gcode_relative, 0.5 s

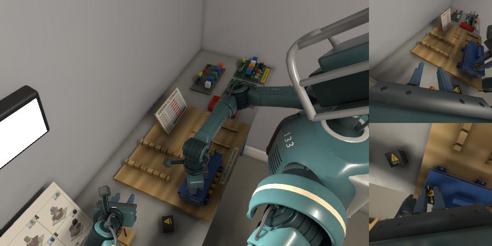R 345 93 107, 0 0 -100, 62 -78 0, 16. L 490 270 166, 37 -74 -56, -89 -45 0, 34. Base. Camera 111 557 946, 36 -61 -71, -85 -53 2

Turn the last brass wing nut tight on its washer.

T1 G91 G1 X0.0 Y0.0 Z0.7 A0.1 B0.3 C-16.3 S30.9
